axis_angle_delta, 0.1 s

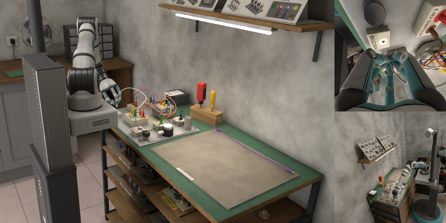R 395 442 99, 27 -50 -82, 47 -68 57, 4, tips 0 -11 141, 9 -5 145, 7 7 145, -7 7 143, -10 -5 147. Base. Camera -358 -1290 817, 50 78 -38, 85 -53 2

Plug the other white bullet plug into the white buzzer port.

position: 0.0 0.1 -0.7; rotation: 0.88 -0.43 0.20 0.7; gripper: 2.4; thumb: 0.0 1.6 -1.1; index: -3.3 1.3 -3.1; middle: -2.2 -2.8 -3.1; ring: 2.0 -2.5 -2.8; little: 3.7 1.5 -3.4
base: 0.0 0.0 0.0
